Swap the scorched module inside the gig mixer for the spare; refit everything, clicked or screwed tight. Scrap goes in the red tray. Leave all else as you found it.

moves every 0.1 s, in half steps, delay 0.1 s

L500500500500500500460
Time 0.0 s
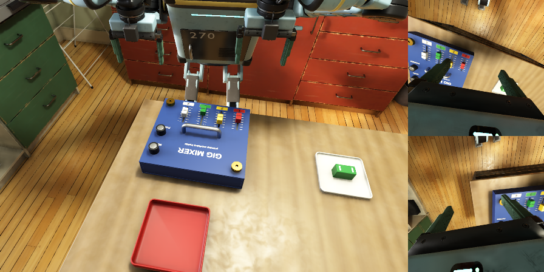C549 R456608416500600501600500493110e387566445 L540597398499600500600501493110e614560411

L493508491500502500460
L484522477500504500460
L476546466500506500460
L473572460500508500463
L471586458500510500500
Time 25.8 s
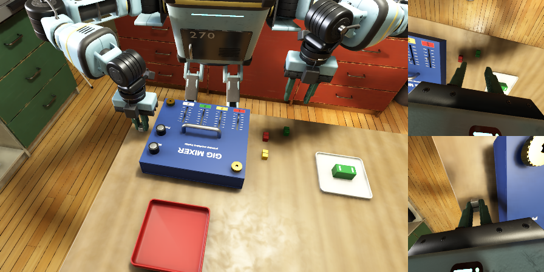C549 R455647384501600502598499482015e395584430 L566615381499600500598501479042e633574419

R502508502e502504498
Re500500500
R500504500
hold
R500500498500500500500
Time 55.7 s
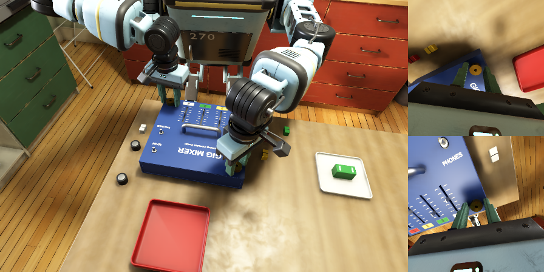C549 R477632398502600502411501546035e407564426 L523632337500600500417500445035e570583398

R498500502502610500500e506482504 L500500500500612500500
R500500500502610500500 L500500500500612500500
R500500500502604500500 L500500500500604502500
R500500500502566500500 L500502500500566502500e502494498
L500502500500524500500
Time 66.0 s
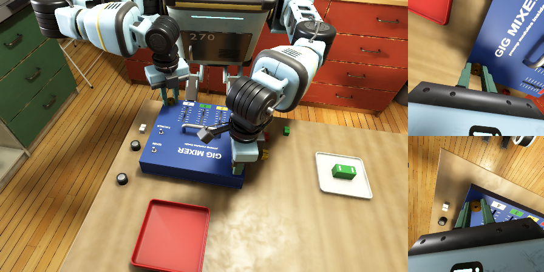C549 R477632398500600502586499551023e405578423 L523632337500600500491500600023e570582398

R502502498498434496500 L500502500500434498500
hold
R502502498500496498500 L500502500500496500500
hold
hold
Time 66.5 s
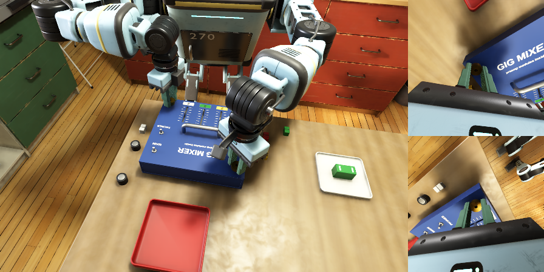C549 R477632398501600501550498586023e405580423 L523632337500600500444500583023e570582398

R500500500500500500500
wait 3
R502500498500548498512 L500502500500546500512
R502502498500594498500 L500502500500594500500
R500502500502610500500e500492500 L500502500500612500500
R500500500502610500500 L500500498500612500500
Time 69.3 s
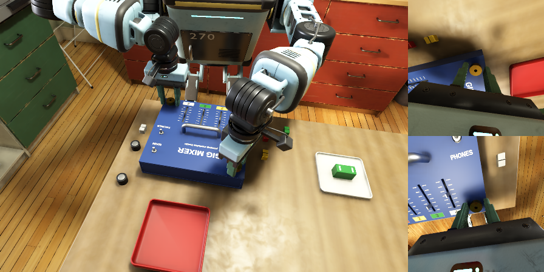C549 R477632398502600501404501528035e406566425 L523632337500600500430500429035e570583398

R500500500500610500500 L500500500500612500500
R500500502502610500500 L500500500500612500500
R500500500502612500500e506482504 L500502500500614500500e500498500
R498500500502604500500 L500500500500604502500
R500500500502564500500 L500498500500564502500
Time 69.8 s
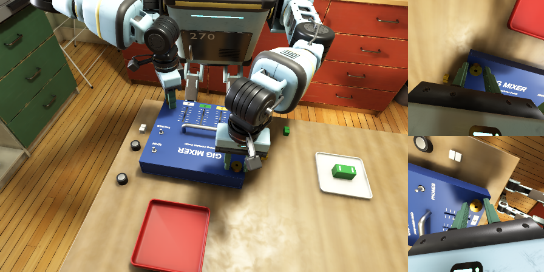C549 R477632398502600501484499599035e407561427 L523633337501600500406501535035e570584398

R500500500500524500500 L500500500500524500500
hold
hold
R500500500500454500465 L500500500500454500465
R500500500500408500500e498512496 L500500500500406500500
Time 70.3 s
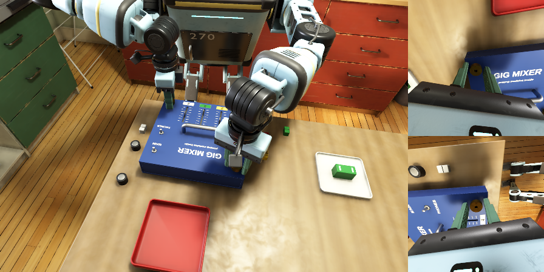C549 R477632398502600501504499600035e408560427 L523632337500600500415500552035e570584398

R500500500498390500500 L500500500500388500500
R500500498498390500500 L500500500500388500500e498496498
R500500498498388500500 L500500500500388498500
R500500498498388500500 L500500500500388498500
R500500500498388500500e496512498 L500500500500388500500
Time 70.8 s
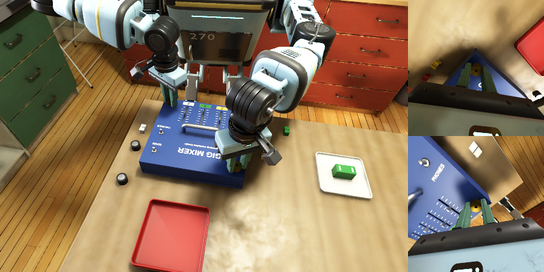C549 R477632398501600502415500553023e406566425 L523632337500600500413500450023e570584398

R500500500498388498500 L498500500500388500500
R500500500498388498500 L498500500500388498500e494494502
R500500498496390498500 L498500500500388498500
R500500498498390498500e494512500 L498502500500388500500
R500500498498388498500 L498502500500386500500
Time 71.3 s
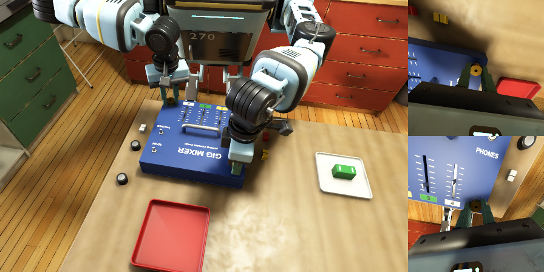C549 R477632398501600502407501463023e406569424 L523632337500600500489500401023e570583398

R500500500498388498500 L498502500500386500500
R500500500498390496500e496512500 L498502500500388500500e500496498
R500500500498390496500 L498502498500390498500
R500500498498388498500 L498502498500388498500
R500500498500388498500e498514498 L498502498500388500500
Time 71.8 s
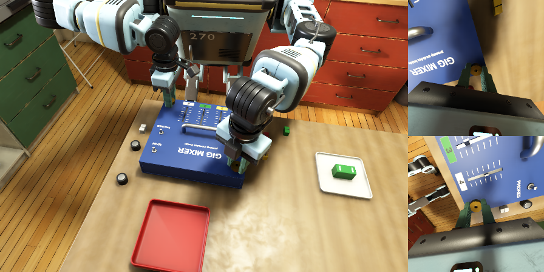C549 R477632398501600501495501400023e405574424 L523632338500600500586500449023e570583398

R500502498498390498500 L500502498498388500500
R500502500498390498500 L500502498498388498500
R500502500498390498500e498508498 L498502498500388498500e496494502
R500502498498388498500 L500502498500388498500
R500502498498388498500 L500502498500388498500
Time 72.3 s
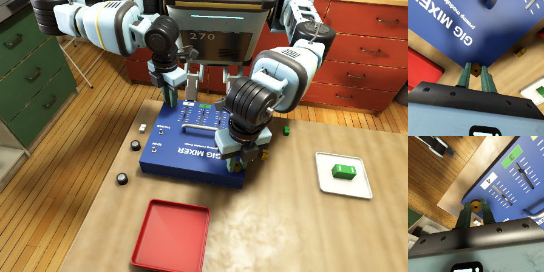C549 R477632398501600502577500436023e405576423 L523632338500600500592500540023e570583398

R502502498496388498500 L500502498500388498500
R502502498496390498500e496510500 L500502498500388498500
R502502498498390498500 L500502498500388498500
R502502498498388498500 L500502500500388498500
R502502498498388498500e496508502 L500502500500388498500e500496500
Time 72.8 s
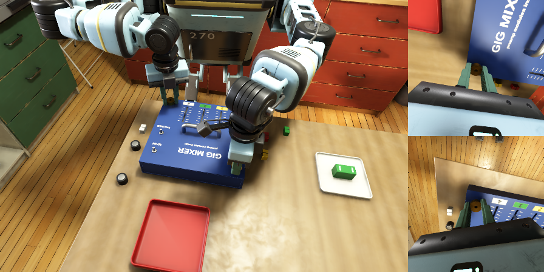C549 R477632398500600502590499543023e405580423 L523632338500600500501500600023e570583398

R502502498498396498500 L500502500500394498500
R502502498498436496500 L500502500500434498500
R502502498498476496500 L500502500500476498500
hold
R502502498500500498500
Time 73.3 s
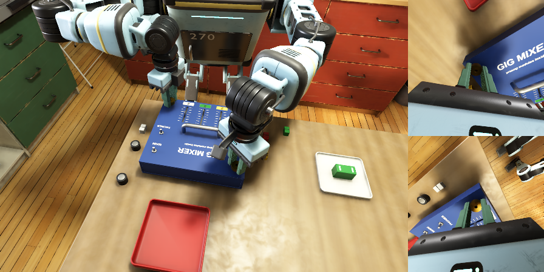C549 R477632398501600501550498587023e405581423 L523632337500600500444500583023e570583398

R500500500500500500500
hold
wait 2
R500500500500548498512 L500502500500546500512
R502502498502594498500 L500502500500594500500
R502502498502610500500e502488498 L500502500500612500500
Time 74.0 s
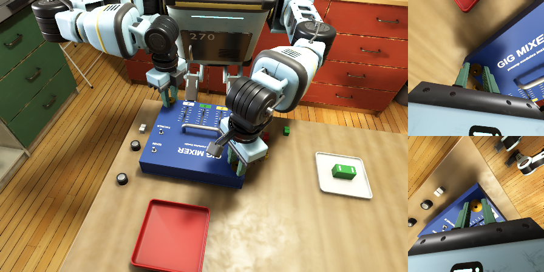C549 R477632398502600501568498573033e404581423 L522632337500600500464500593035e570583398

R500500500502610500500 L500500500500612500500
R500498502502612500500 L502500500500612500500
R500500502502610500500e500488502 L500500500500612500500e498494500
R500500500502610500500 L500500498500612500500
R500500500502612500500 L500498498500612500500
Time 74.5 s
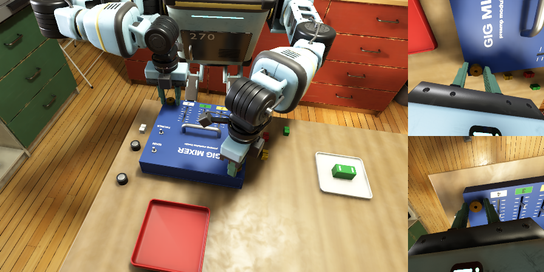C549 R477632398502600501595499469035e404578423 L523632337500600500571500571035e570583398

R500500500502612500500e502486502 L500500500502612500500
R500500498502610500500 L500500502500612500500
R500500500502610502500 L500500502500612500500e502494500
R500500500502612500500 L500500500500612500500
R500500500500610500500 L500500498500612500500
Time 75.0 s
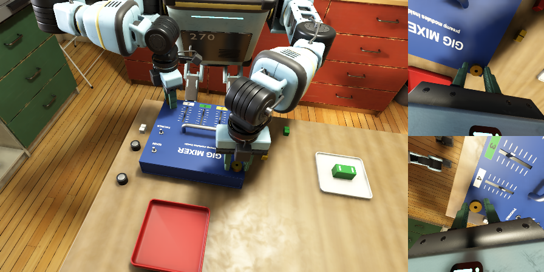C549 R477632398502600501521501402035e405574424 L523632337500600500597499474035e570583398

R498502500502610500500e500486504 L500502500502612500500
R500500500502610500500 L500500500502612500500
R500500500502612500500 L500498500500612502500
R500500500502612502500e502484502 L500500500500612502500e504496500
R500500500502610502500 L500502500500612500500
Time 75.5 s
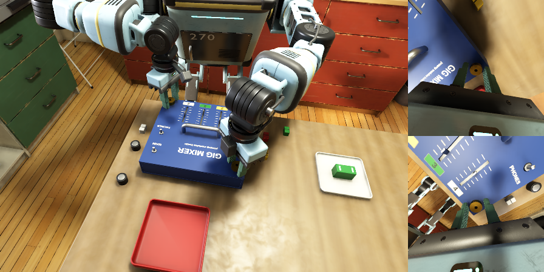C549 R477632398502600501427502432035e405571424 L523632337500600500526500404035e570584398

R500500500500610500500 L500500500500612500500
R500500500500610500500e502484504 L500500500500612500500
R498500500502612500500 L500500500500612500500
R500498500502612500500 L500500500500612500500e500498500
R500500500502612500500 L500500500500614502500
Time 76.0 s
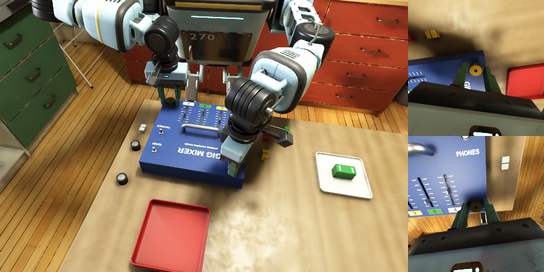C549 R477632398502600501402502518035e406568425 L523632337501600500438500422035e570584398

R500500500502610500500e508480503 L500498500500612502500
R500500500502610500500 L500500500500612500500
R500500500502610502500 L500500500500612500500
R500500500502610502500 L500502500500612500500e498498498
R500500500500604500500e506480504 L500500498500604500500
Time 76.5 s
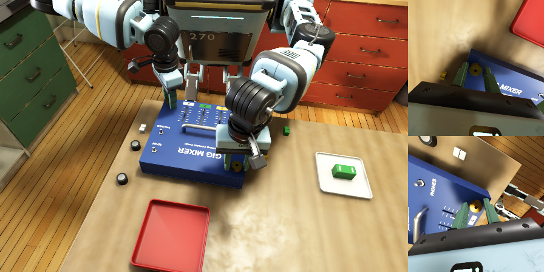C549 R477632398501600501465499594035e407564426 L522632338500600500401500515035e570584398

R500500500500566500500 L500498500500566500500
L500500500500524500500
L500502500
R500500500500500500500
hold
hold
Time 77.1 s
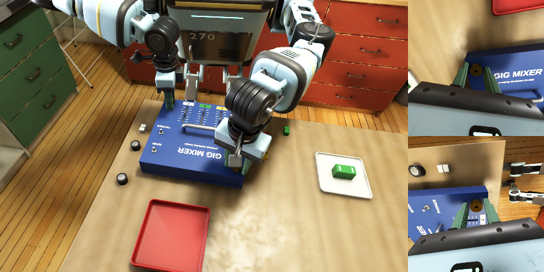C549 R477632398501600501504499600035e408561426 L523632337501600500415501552035e570584398

R500500500500454500465 L500500500500462500465
R500500500500408500500 L500500500500424500500
R500502500500390500500e494514498 L500502500500410500500
R500500498498388498500 L500502500500408500500
R500500498498388498500 L500502500500408500500e500494500
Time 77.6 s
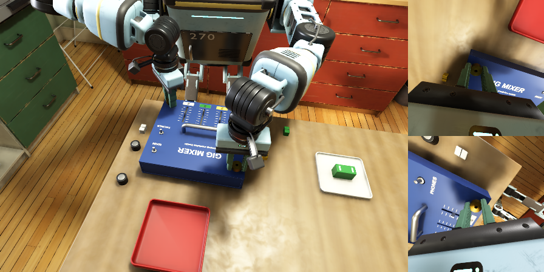C549 R477632398501600502443499582023e407564426 L523632337500600500400500502024e570584398

R500500498498390498500 L500502500500408500500
R500500498498390498500 L500502500500408500500
R500500498496390498500 L498502500500410498500
R500500498496388498500e496512500 L498502500500410500500
R500500498498388498500 L498502500500408500500
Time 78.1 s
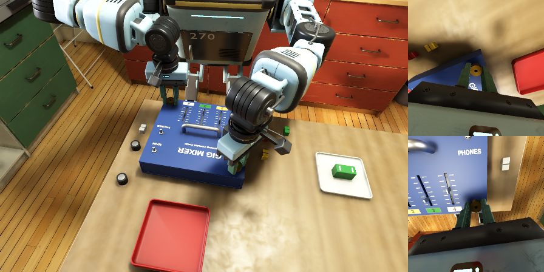C549 R477632398501600502400501493023e406569425 L523632337501600500433500426024e570584398

R500500498498390498500 L500502500500408500500e500496498
R500500498498390496500 L498502500500408500500
R500500498498388496500e496514500 L498502500500408500500
R500500498498388498500 L498502500500408500500
R500500498498388498500 L498502500500408500500
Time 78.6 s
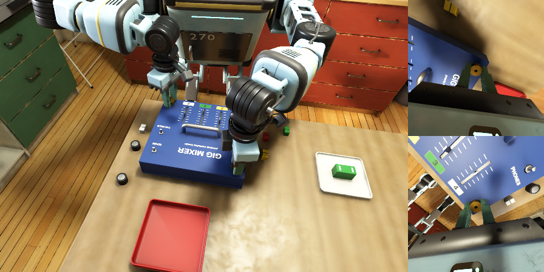C549 R477632398501600502465502406023e405573424 L523632338500600500520500402023e570583398

R500500498498390498500e496512500 L498502500500408500500
R502500498498390498500 L498502500500408500500
R502500498498388498500 L498502500500408500500
R502500498498388496500e498510502 L498502500500410500500e498496500
R502500500498388496500 L498502500500410498500
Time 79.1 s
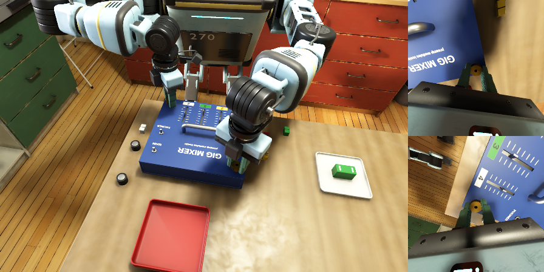C549 R477632398501600502562501422023e405576423 L523632338500600500587500451023e571584398

R500500500498390498500 L498502498500408498500
R502500500498390498500e498508500 L498502498500408500500
R502500498498388498500 L500502498500408500500
R502500498498388498500 L500502498500408500500
R502500500498388496500 L500502498498408500500e504496498
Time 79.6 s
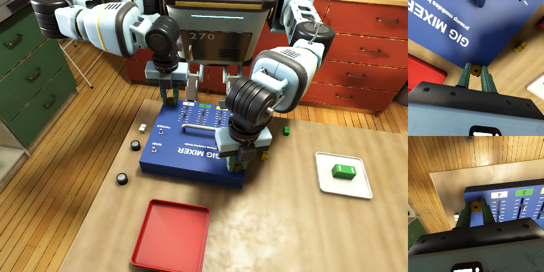C549 R477632398500600502600500503023e405578423 L523632338500600500597500526023e570584398

R500500500498388496500e496506502 L500502500500408498500
R500502500498390498500 L500502500500408500500
R500500498498396500500 L500502498500414500500
R500496500500436500500 L500496498500448500500
R500492500500476500500 L500492500500482498500
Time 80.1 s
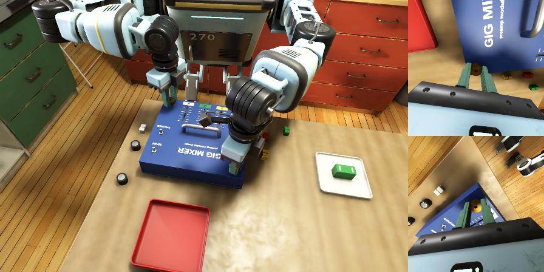C549 R477632398501600501551498586023e404581423 L523632337500600500547500588023e570583398

L500492500
hold
hold
hold
R500478500 L500484500
R500456500500504500500 L500470500
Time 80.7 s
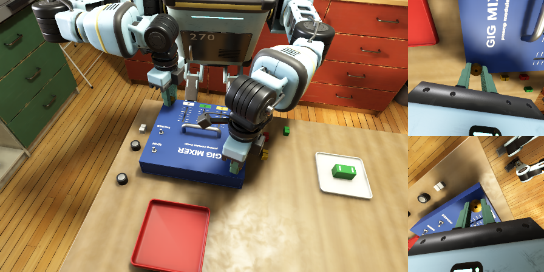C549 R477631398501600502550498587023e405580423 L523631337501600500546499589023e569582398

R492444501500516500500e495466510 L506456500
R480446505500526500500 L514454501
R461464507500532500500 L530464498
R445488510500536500500 L544484497
R445518508500536500500 L559510494500498502500e561500494
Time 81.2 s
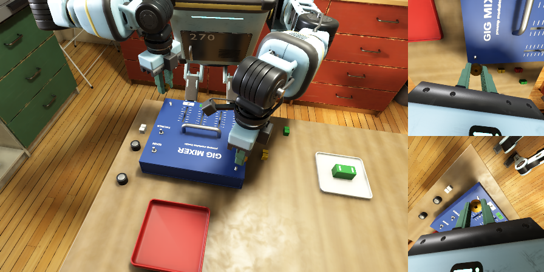C549 R471619399502600501566498575023e399575429 L527621337501600500546500589023e574578398

R455540507500536500500 L561534494
R466556506502534502500 L557554494
R474562504502534502500 L544564497
R482566503500536500500e483522513 L532570498
R488566503500536500500 L522572498
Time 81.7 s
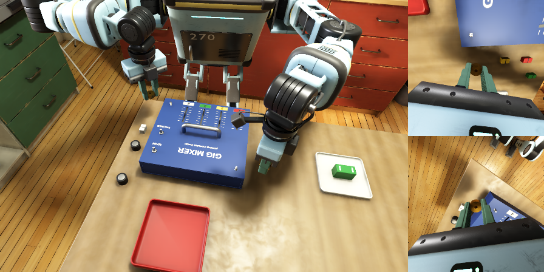C549 R461632401501600501587498549023e392582434 L541633336500600500545500589023e588585398

R492562501500532500500 L512566499
R496558502500528500500 L504554498
R498548500500518500500 L500540500
R500536500500508500500 L500528500
R502518500 Le498500500
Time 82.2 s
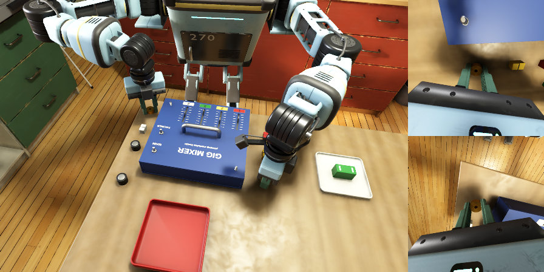C549 R459646402501600501596499527023e391587435 L543647336500600500545500589023e590592398

L500506500
hold
hold
R500500498 L500500498
hold
hold
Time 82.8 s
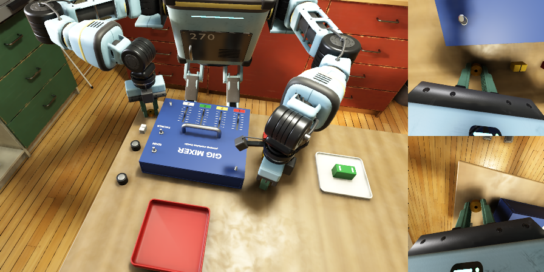C549 R460648402501600501597499526023e391588435 L543648336500600500545500589023e589591398

R500500500
R500500500500500500519 L500500500500500500519
hold
hold
hold
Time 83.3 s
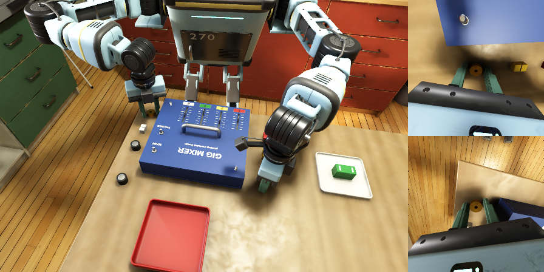C549 R460648401501600501597499526040e391588435 L543648335500600500545500589042e589591398

hold
R500486500 L500488500
R500466502 L500470502
R500444502 L500446502
R500430500 L502428500
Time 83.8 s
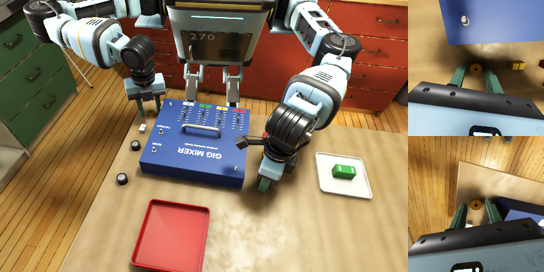C549 R460643402501600501596499526042e391585435 L543644336500600500545500589042e590588398

R498424500 L500422500
R500424500e502462504 L500422500
R500434500e504464502 L500434500
R500450500 L500450500
R500474500 L500476502
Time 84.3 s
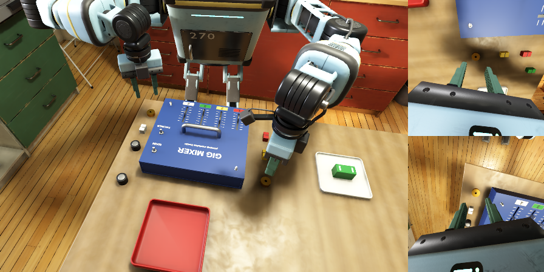C549 R459625402501600501596498526042e391577436 L544625335500600500545500589042e588580398

hold
R500500500
hold
hold
B501500494
B503500483
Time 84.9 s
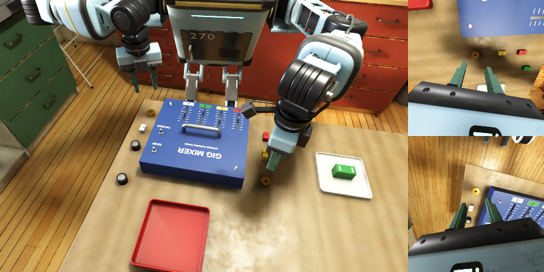C549 R459622402501600501597499526042e391576436 L543622336500600500546500589042e587579398

B505499469
L498500498 B507499456
B509498444
B510498435
B511498430
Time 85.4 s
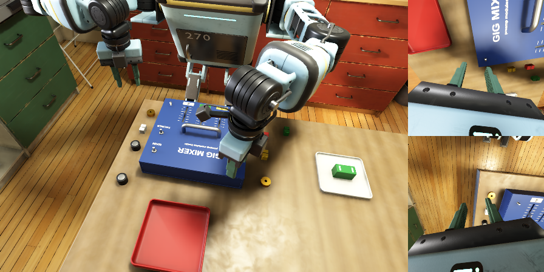C549 R443622408501600501599499511042e383576450 L516622330500600500558500581042e572579387

B511498426
B511498426
B511498429
B510498435
B509498444
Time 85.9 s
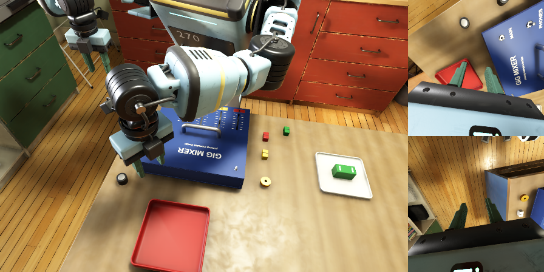C549 R418622426502600500599498484042e371576482 L467622331500600500578500562042e537579371

B507498455
B505499467
B503500480
hold
hold
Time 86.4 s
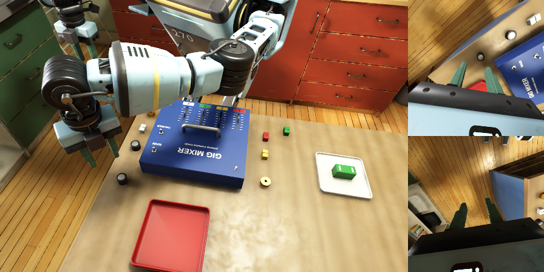C549 R408622437502600500596498471042e369576502 L444622337500600500586500552042e515579367

hold
hold
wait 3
E505501
E526504
E558508
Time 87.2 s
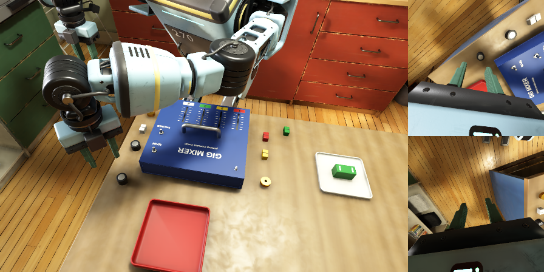C549 R408622437502600500596499471042e369576502 L445622337500600500586500552042e515579367

E589512
E606515
E603514
E580511
hold
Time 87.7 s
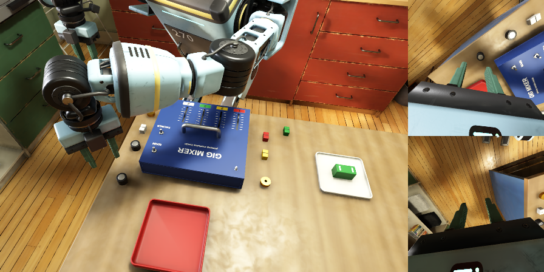C549 R408622437502600500596499471042e369576502 L445622337500600500586500552042e515579367

hold
hold
hold
hold
hold
hold
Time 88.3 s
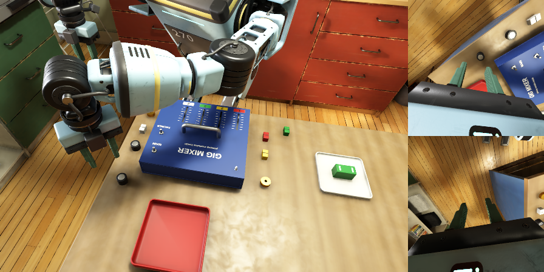C549 R408622437502600500596499471042e369576502 L445622337500600500586500552042e515579367

L508500503500508500500
L515500508500516500500
L523500512500526500500
L527500515500532500500
L531500515500536500500
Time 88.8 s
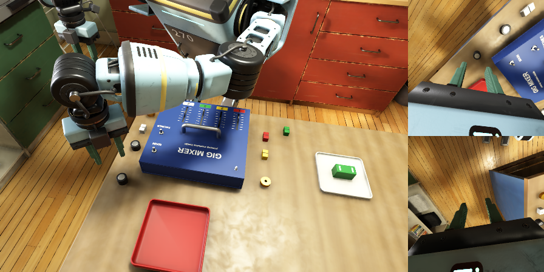C549 R408622437502600500596499471042e369576502 L448622338500600500592500539042e519579365

L530500517500536500500
L530500517500536500500
L530500517502536500500
L531500515502536500500e535500490
L531500515500536500500e535496492
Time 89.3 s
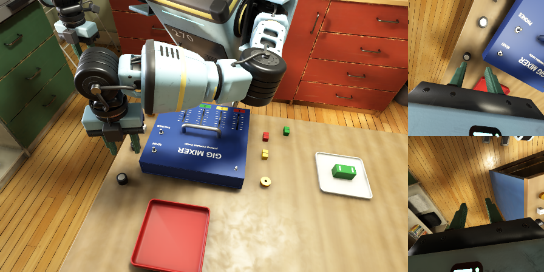C549 R408622437502600500596498471042e369576502 L456622343499600500600501506042e530581361

L530498517500536498500
L530496517500536500500
L530504517500536500500
L531500515500536500500
L531500515502536498500
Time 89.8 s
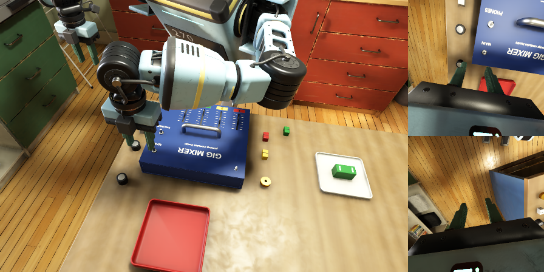C549 R408622437502600500596498471042e369576502 L465622347499600500596501472042e540581359

L530500517502536498500
L530500517500536500500
L531498515500536500500
L531498515500536500500e528494499
L530500517500536500500
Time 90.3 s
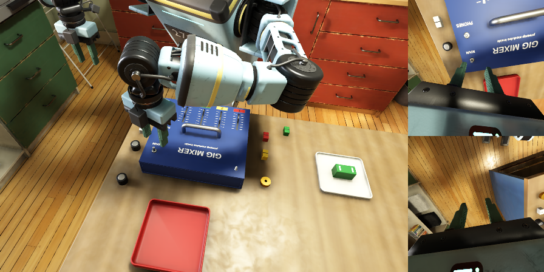C549 R408622437502600500596499471042e369576502 L473622352500600500581500441042e548582358

L528500517500536500500
L528500517502536500500
L531498515502536500500
L531500515500536498500
L531500515500536498500
